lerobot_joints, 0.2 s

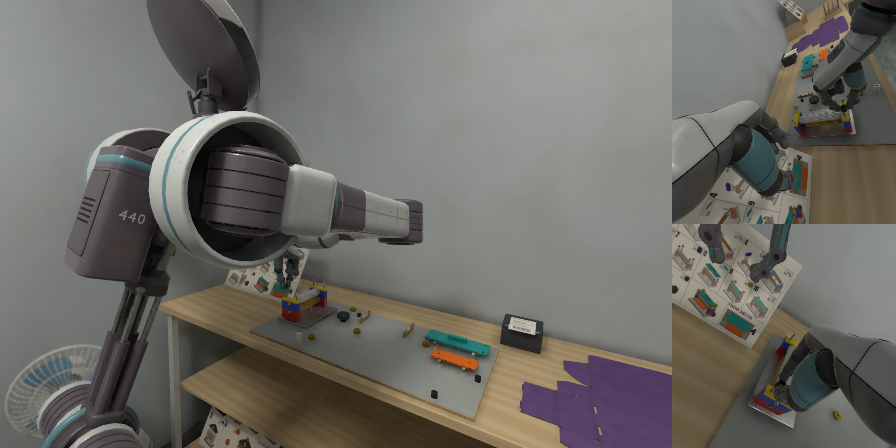R joints 99 2 -100 108 -138 90 -79, 526 276 155, -1 0 -100, 99 16 -1, 2, tips 22 42 153, 24 72 155, 9 56 79. L joints 69 86 -55 107 107 -55 -36, 591 465 246, 0 1 -100, -65 76 0, 40, tips 22 -28 153, 30 -88 155, 6 -88 154. Torso joints 510. Camera -242 -659 550, 73 67 -14, 68 -73 4
{"right_j1.pos": 99.2, "right_j2.pos": 1.8, "right_j3.pos": -99.8, "right_j4.pos": 108.2, "right_j5.pos": -138.4, "right_j6.pos": 89.7, "right_j7.pos": -79.2, "right_grip.pos": 1, "right_thumb_x.pos": 22.3, "right_thumb_y.pos": 42.0, "right_thumb_z.pos": 153.0, "right_index_x.pos": 24.1, "right_index_y.pos": 71.7, "right_index_z.pos": 155.1, "right_middle_x.pos": 8.9, "right_middle_y.pos": 56.2, "right_middle_z.pos": 78.5, "left_j1.pos": 68.9, "left_j2.pos": 86.2, "left_j3.pos": -54.7, "left_j4.pos": 107.4, "left_j5.pos": 107.0, "left_j6.pos": -55.0, "left_j7.pos": -36.4, "left_grip.pos": 33, "left_thumb_x.pos": 21.5, "left_thumb_y.pos": -28.1, "left_thumb_z.pos": 153.0, "left_index_x.pos": 30.3, "left_index_y.pos": -88.1, "left_index_z.pos": 154.8, "left_middle_x.pos": 5.7, "left_middle_y.pos": -88.4, "left_middle_z.pos": 154.5, "t1.pos": 510.4}

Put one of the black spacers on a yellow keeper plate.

{"right_j1.pos": 99.3, "right_j2.pos": 1.8, "right_j3.pos": -99.7, "right_j4.pos": 108.1, "right_j5.pos": -138.4, "right_j6.pos": 89.7, "right_j7.pos": -79.3, "right_grip.pos": 0, "right_thumb_x.pos": 24.0, "right_thumb_y.pos": 54.2, "right_thumb_z.pos": 149.7, "right_index_x.pos": 25.8, "right_index_y.pos": 59.8, "right_index_z.pos": 151.1, "right_middle_x.pos": 8.9, "right_middle_y.pos": 55.7, "right_middle_z.pos": 78.8, "left_j1.pos": 68.9, "left_j2.pos": 86.2, "left_j3.pos": -54.7, "left_j4.pos": 107.4, "left_j5.pos": 107.0, "left_j6.pos": -55.0, "left_j7.pos": -36.3, "left_grip.pos": 34, "left_thumb_x.pos": 21.7, "left_thumb_y.pos": -28.1, "left_thumb_z.pos": 153.0, "left_index_x.pos": 30.3, "left_index_y.pos": -88.1, "left_index_z.pos": 154.8, "left_middle_x.pos": 5.8, "left_middle_y.pos": -88.4, "left_middle_z.pos": 153.8, "t1.pos": 510.4}
